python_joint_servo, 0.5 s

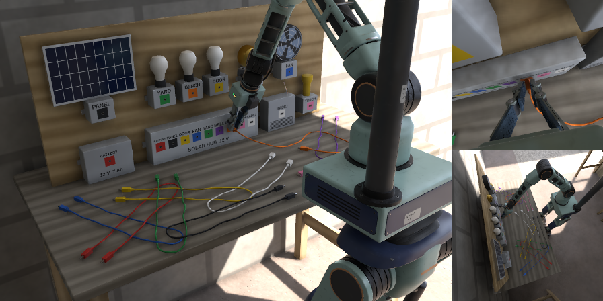R joints 3 43 -2 104 38 5 -41, 658 -43 82, 49 -1 -87, -2 -100 0, 15. Torso joints 405. Base. Camera -566 803 684, 75 -50 -43, -56 -83 -3
arm.servo_j([0.058, 0.750, -0.032, 1.810, 0.664, 0.085, -0.709])
arm.gripper.move(0.015)
torso.move(0.405)
base.move(0.000, 0.000, 0.000)

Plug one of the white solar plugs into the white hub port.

arm.servo_j([0.078, 0.748, -0.006, 1.821, 0.665, 0.060, -0.716])
arm.gripper.move(0.032)
